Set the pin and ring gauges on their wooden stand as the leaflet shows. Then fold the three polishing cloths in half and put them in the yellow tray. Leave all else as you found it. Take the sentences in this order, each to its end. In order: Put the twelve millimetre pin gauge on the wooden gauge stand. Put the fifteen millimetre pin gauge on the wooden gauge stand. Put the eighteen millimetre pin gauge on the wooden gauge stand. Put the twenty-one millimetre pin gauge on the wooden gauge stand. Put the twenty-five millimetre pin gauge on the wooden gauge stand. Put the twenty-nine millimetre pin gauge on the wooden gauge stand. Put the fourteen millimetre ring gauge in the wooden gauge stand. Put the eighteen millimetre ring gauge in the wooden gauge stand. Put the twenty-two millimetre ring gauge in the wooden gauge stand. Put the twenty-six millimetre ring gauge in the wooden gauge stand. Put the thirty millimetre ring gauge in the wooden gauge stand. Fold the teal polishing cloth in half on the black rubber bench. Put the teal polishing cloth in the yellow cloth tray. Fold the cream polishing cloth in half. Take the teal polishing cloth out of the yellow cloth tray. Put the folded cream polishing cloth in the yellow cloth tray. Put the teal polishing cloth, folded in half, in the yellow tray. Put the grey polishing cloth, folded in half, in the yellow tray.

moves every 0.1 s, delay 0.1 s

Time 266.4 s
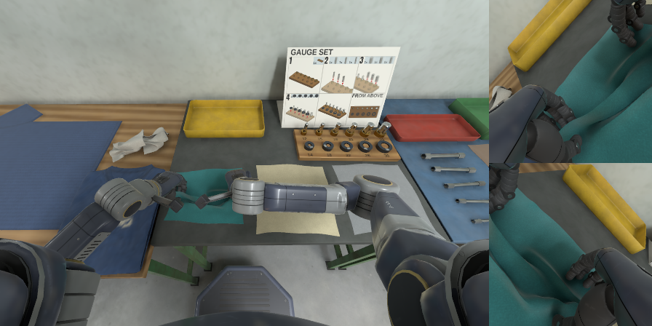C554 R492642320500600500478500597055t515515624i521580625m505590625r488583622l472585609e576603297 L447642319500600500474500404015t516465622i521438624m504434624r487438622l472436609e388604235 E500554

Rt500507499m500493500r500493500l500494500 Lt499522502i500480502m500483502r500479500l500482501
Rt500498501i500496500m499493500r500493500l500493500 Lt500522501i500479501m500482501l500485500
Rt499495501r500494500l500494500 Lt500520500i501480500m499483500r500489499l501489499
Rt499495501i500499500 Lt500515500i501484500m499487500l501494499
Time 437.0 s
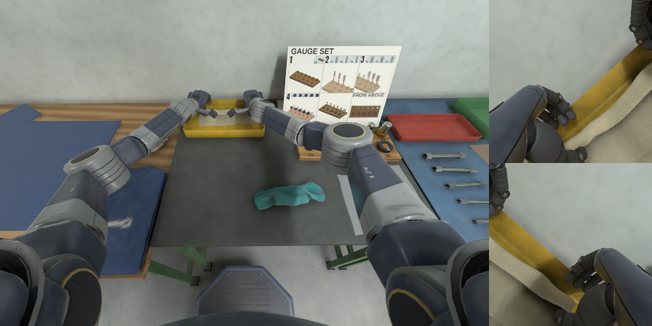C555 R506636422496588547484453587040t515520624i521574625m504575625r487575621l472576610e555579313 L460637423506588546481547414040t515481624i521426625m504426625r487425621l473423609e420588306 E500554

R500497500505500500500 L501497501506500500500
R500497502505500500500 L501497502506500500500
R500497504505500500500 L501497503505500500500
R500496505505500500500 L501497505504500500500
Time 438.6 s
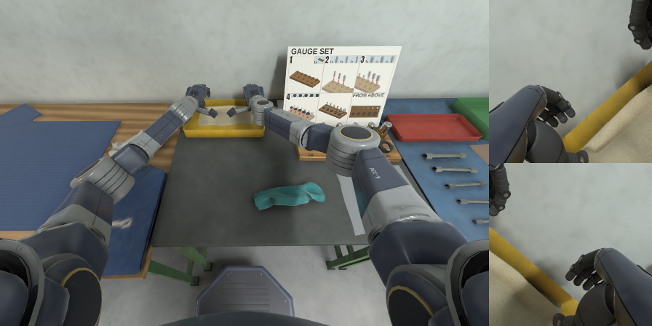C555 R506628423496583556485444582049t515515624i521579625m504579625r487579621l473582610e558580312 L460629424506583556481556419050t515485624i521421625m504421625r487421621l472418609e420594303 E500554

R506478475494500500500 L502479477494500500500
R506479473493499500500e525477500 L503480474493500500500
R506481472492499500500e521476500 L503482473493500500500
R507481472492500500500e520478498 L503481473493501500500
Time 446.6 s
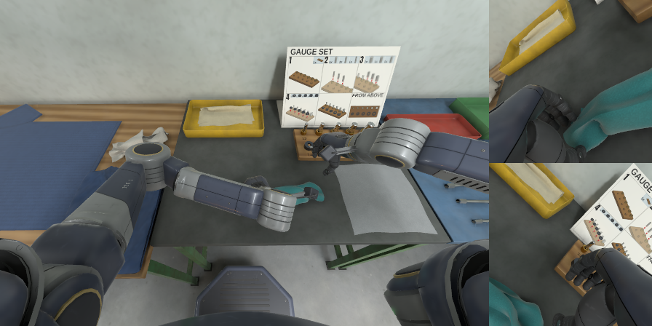C555 R557612329500600500485500599050t515515624i521579625m504580625r487579621l473582610e623544256 L511639312499600500524500403034t515478624i521429625m504429625r487429621l472426609e445590312 E500554

Li500505500m500505500r500505500l500505500
Lt500496500i500505500m500505500r500505500l500505500
Lt500496500i500506500m500505500r500505500l500505500
Lt500496500i500506500m500505500r500505500l500506500
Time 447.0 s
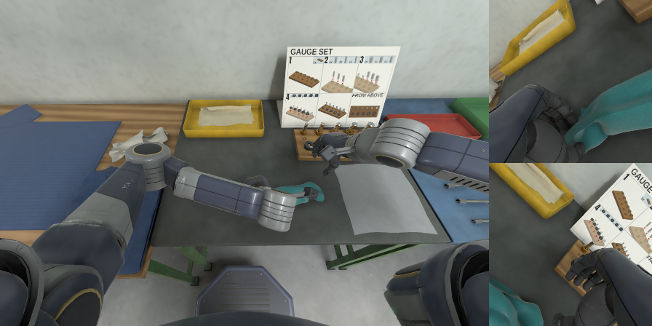C555 R557612329500600500485500599050t515515624i521579625m504580625r487579621l473582610e623544256 L511639312499600500524500403024t515474624i521435626m504435625r487435621l472431609e445590312 E500554

Lt500496500i500506500m500505500r500505500l500506500
Lt500496500i500506500m500505500r500505500l500506500
Lt500496500i500506500m500505500r500505500l500506500
Lt500496500i500506500m500505500r500505500l500506500
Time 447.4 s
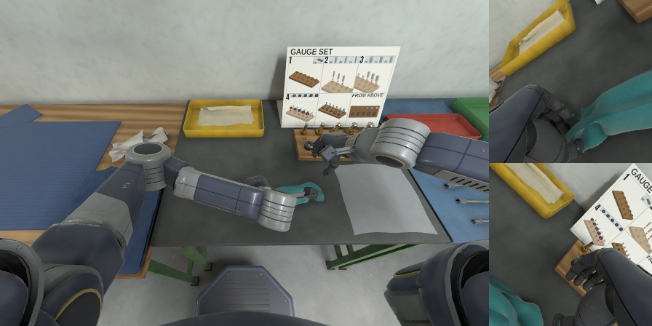C555 R557612329500600500485500599050t515515624i521579625m504580625r487579621l473582610e623544256 L511639312499600500524500403012t515469624i521443626m504441625r487441622l472439609e445590312 E500554

Lt500496500i500507499m500505500r500505500l501506500
Lt500495500i500507499m500505500r500505500l501506500
Lt500494500i500506498m500505500r500505500l500506500
Lt500494500m500505500r500505500l500505500
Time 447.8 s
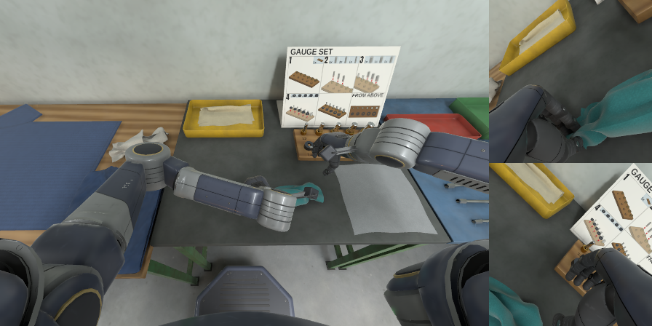C555 R557612329500600500485500599050t515515624i521579625m504580625r487579621l473582610e623544256 L511639312499600500524500403002t515465625i521449626m504447625r487447622l472446610e445590312 E500554

Lt500495499m500503499r501504500
Lt501487496i499505498m500504498
Lt502479493i499509496m500505497
Lt503473490i498512495m501507497r500501500
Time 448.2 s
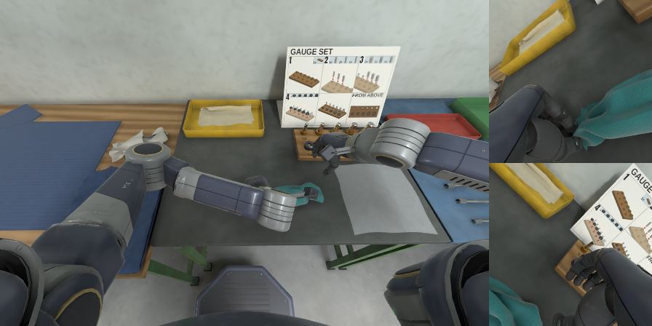C555 R557612329500600500485500599050t515515624i521579625m504580625r487579621l473582610e623544256 L511639312499600500524500403000t515466626i521452625m504450626r488452622l472451610e445590312 E500554

hold
hold
hold
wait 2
L499494500
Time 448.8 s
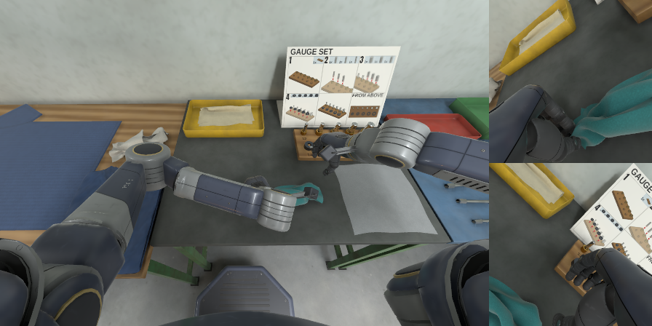C555 R557612329500600500485500599050t515515624i521579625m504580625r487579621l473582610e623544256 L511639312499600500524500403000t512465625i517452625m505451626r488453622l472451610e445590312 E500554

L499487502e501486506
L499480503e502474511
L500475504e503471511
L500471504e502466511
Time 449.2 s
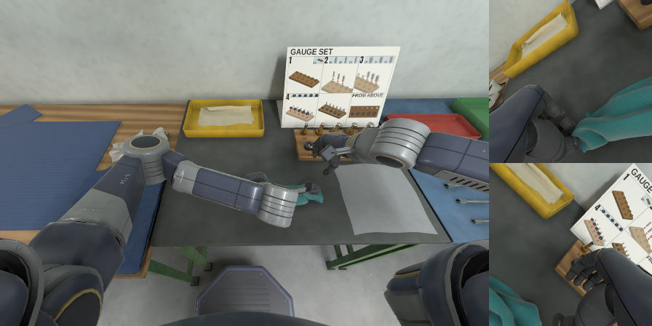C555 R557612329500600500485500599050t515515624i521579625m504580625r487579621l473582610e623544256 L511634313500600500524500403000t512465625i517452625m505451626r488453622l472451610e446584314 E500554

L499469505e501460510
L499469506e499457508
L498470506e499455505
L495471507500499500500e494455502
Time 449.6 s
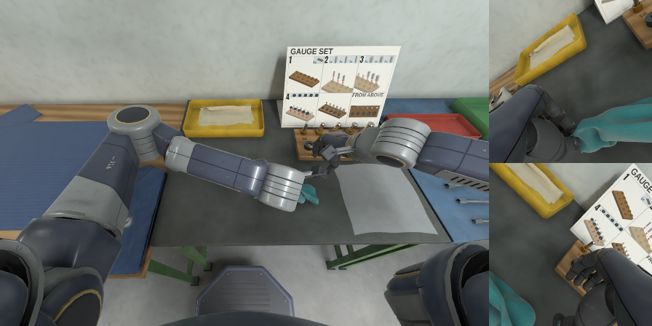C555 R557612329500600500485500599050t515515624i521579625m504580625r487579621l473582610e623544256 L512621316500600500524500403000t512465625i517452625m505451626r488453622l472451610e446567318 E500554

L493471509500498500500e493457499
L490473511500496500500e491457496
L488474512500495500500e489458493
L488474514500495500500e487463492
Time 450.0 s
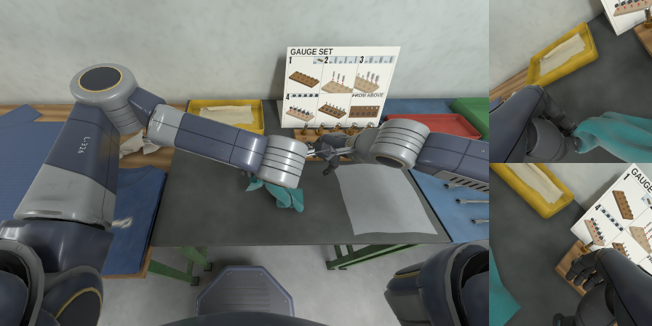C555 R557612329500600500485500599050t515515624i521579625m504580625r487579621l473582610e623544256 L509608320499600500527500404000t512465625i517452625m505451626r488453622l472451610e444548318 E500554

L487475514500495500500e485476493
L486475514500495500500e484487495
L485475514500496500500e484488494
L486476515500495500500
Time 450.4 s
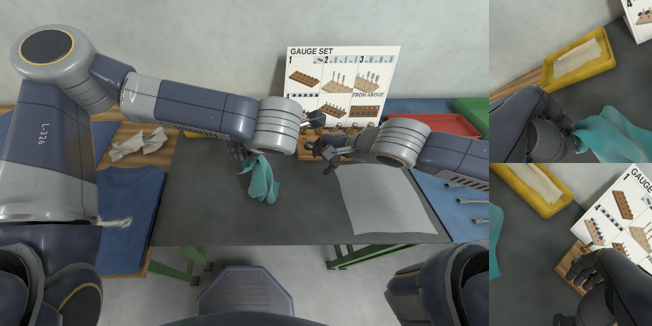C555 R557612329500600500485500599050t515515624i521579625m504580625r487579621l473582610e623543256 L504597326499600500534500406000t512465625i517452625m505451626r488453622l472451610e437536315 E500554

L486476514500495500500
L485476514500495500500
L484477514500495500500
L483479514501496500500
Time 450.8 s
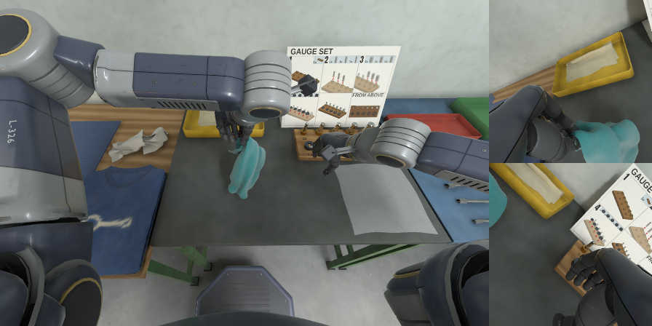C555 R557612329500600500485500599050t515515624i521579625m504580625r487579621l473582610e623543256 L498587333499600500541500409000t512465625i517452625m505451626r488453622l472451610e431531312 E500554

L481481515501496500500
L479483515500496500500e485503497
L478485515500496500500e485507498
L477487515500496500500
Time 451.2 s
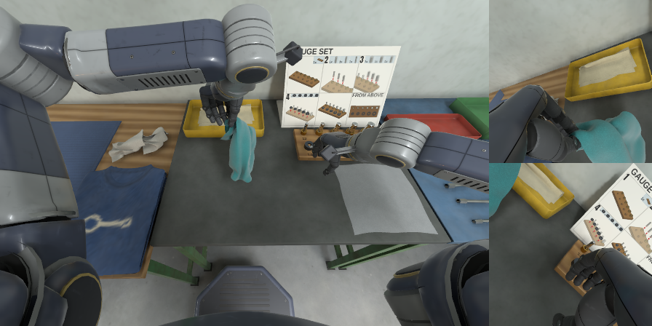C555 R557612329500600500485500599050t515515624i521579625m504580625r487579621l473582610e623544256 L490578341499600500547500412000t512465625i517452625m505451626r488453622l472451610e425530310 E500554

L475487516500497500500e484504495
L475487515501497500500e484504495
L476488515501496500500e486505496
L477489514500497500500e489505497
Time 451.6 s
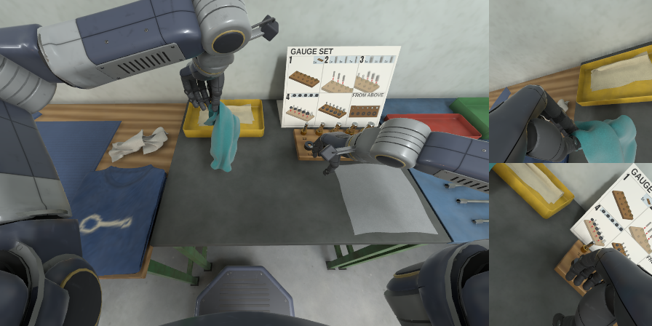C555 R557612329500600500485500599050t515515624i521579625m504580625r487579621l473582610e624543256 L480573348500600500551500414000t512464625i517452625m505451626r488453622l472451610e418532308 E500554

L479490513500497500500e491507498
L483492510e493505498
L488494507500498500500
L493496503
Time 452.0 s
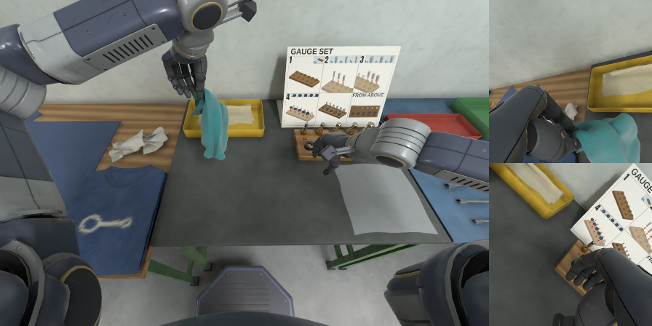C555 R557612329500600500485500599050t515515624i521579625m504580625r487579621l473582610e624543256 L472568354500600500555500416000t512465625i517451625m505451626r488453622l472451610e414534307 E500554

hold
L500499499
hold
hold
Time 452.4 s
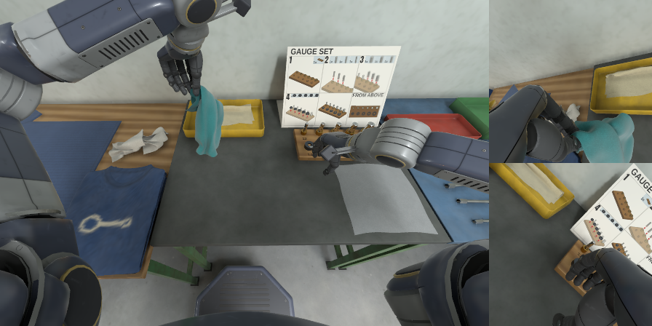C555 R557612329500600500485500599050t515515624i521579625m504580625r487579621l473582610e624543256 L470567355500600500556500417000t512465625i517451625m505451626r488453622l472451610e413534307 E500554

hold
hold
hold
hold
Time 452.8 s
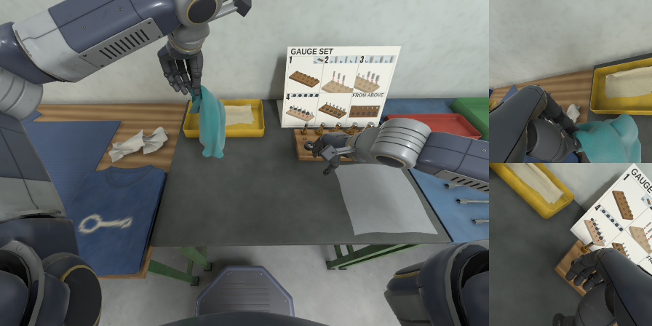C555 R557612329500600500485500599050t515515624i521579625m504580625r487579621l473582610e624543256 L470567355500600500556500417000t512465625i517451625m505451626r488453622l472451610e413534307 E500554

hold
hold
hold
hold
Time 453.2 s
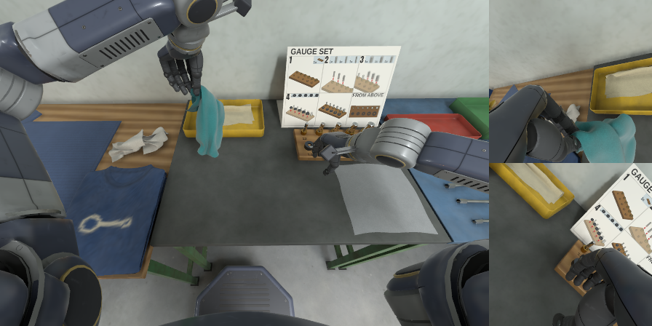C555 R557612329500600500485500599050t515515624i521579625m504580625r487579621l473582610e624543256 L470567355500600500556500417000t512465625i517451625m505451626r488453622l472451610e413534307 E500554

hold
hold
hold
hold
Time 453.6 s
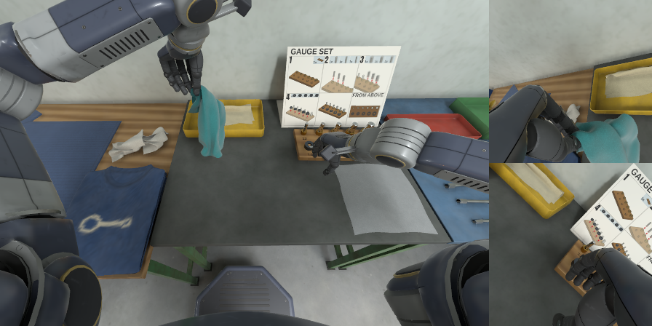C555 R557612329500600500485500599050t515515624i521579625m504580625r487579621l473582610e624543256 L470567355500600500556500417000t512465625i517451625m505451626r488453622l472451610e413534307 E500554

hold
hold
hold
hold
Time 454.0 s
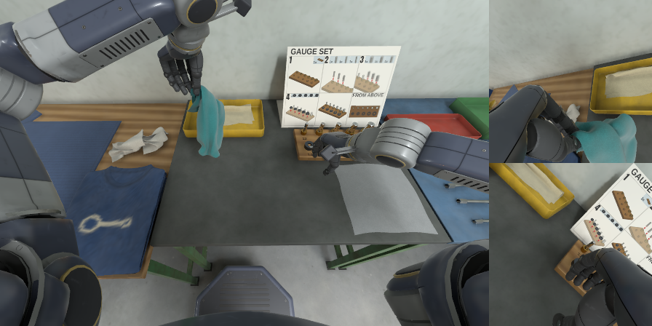C555 R557612329500600500485500599050t515515624i521579625m504580625r487579621l473582610e624543256 L470567355500600500556500417000t512465625i517451625m505451626r488453622l472451610e413534307 E500554

hold
hold
hold
hold
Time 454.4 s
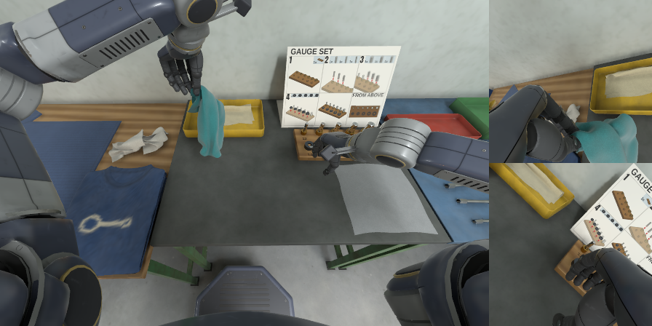C555 R557612329500600500485500599050t515515624i521579625m504580625r487579621l473582610e624543256 L470567355500600500556500417000t512465625i517451625m505451626r488453622l472451610e413534307 E500554

hold
hold
hold
hold
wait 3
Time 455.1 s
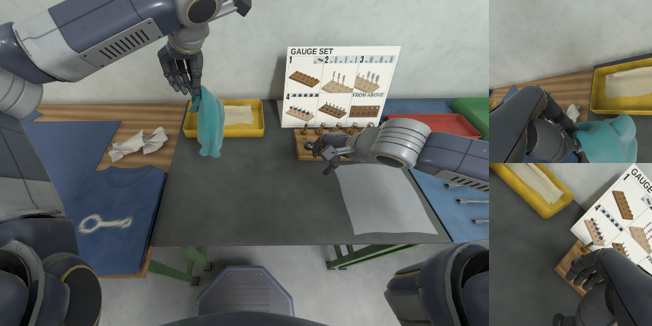C555 R557612329500600500485500599050t515515624i521579625m504580625r487579621l473582610e624543256 L470567355500600500556500417000t512465625i517451625m505451626r488453622l472451610e413534307 E500554

hold
hold
hold
hold
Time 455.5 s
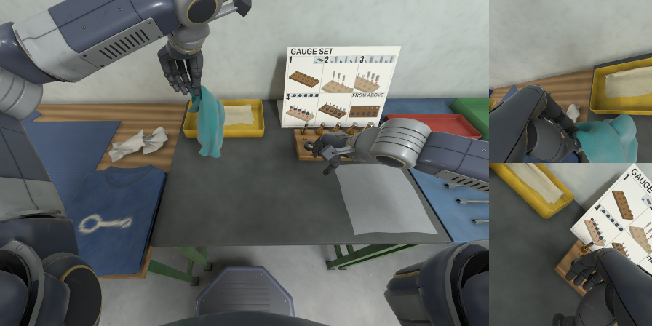C555 R557612329500600500485500599050t515515624i521579625m504580625r487579621l473582610e624543256 L470567355500600500556500417000t512465625i517451625m505451626r488453622l472451610e413534307 E500554

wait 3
R496499499501501502500 L499499499
R493498499501503504500 L499498499
R490498499501504507500
R487498498502505509500 L499497498
